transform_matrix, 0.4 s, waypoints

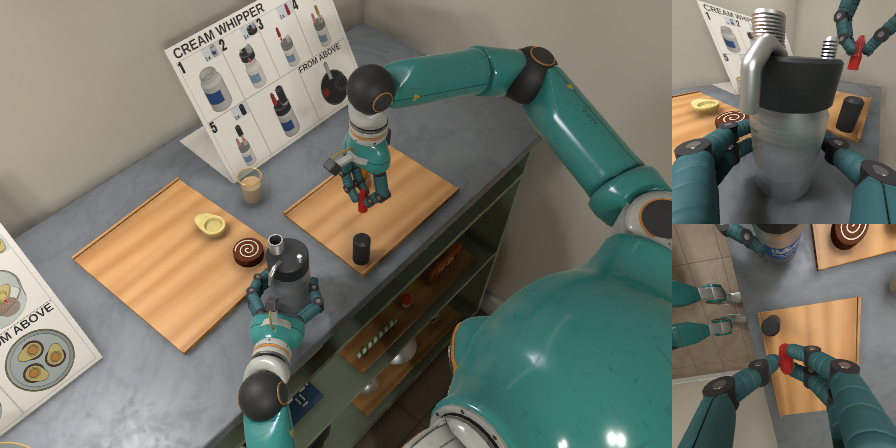R 470 -50 154, 1 1 -100, 100 -4 1, 6, tips 0 -12 145, 12 11 147, -12 10 146. L 476 128 55, 65 -73 -19, -75 -67 0, 65, tips 0 44 145, 12 -38 147, -12 -38 146. Base. Camera -25 463 963, 47 -42 -78, -67 -74 -1
right matrix: 0.035 0.999 0.006 0.470 0.999 -0.035 0.009 -0.050 0.009 0.006 -1.000 0.154; gripper: 0.006; thumb: 0.000 -0.012 0.145; index: 0.012 0.011 0.147; middle: -0.012 0.010 0.146
left matrix: 0.125 -0.746 0.655 0.476 -0.139 -0.667 -0.732 0.128 0.982 0.000 -0.187 0.055; gripper: 0.065; thumb: 0.000 0.044 0.145; index: 0.012 -0.038 0.147; middle: -0.012 -0.038 0.146
base: 0.000 0.000 0.000

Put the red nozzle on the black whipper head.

right matrix: -0.579 0.815 0.005 0.465 0.815 0.579 0.000 0.041 -0.003 0.005 -1.000 0.209; gripper: 0.000; thumb: 0.000 -0.007 0.143; index: 0.012 0.006 0.145; middle: -0.012 0.006 0.145
left matrix: 0.127 -0.747 0.653 0.476 -0.140 -0.665 -0.733 0.128 0.982 0.002 -0.189 0.054; gripper: 0.050; thumb: 0.000 0.016 0.140; index: 0.012 -0.016 0.142; middle: -0.012 -0.015 0.142
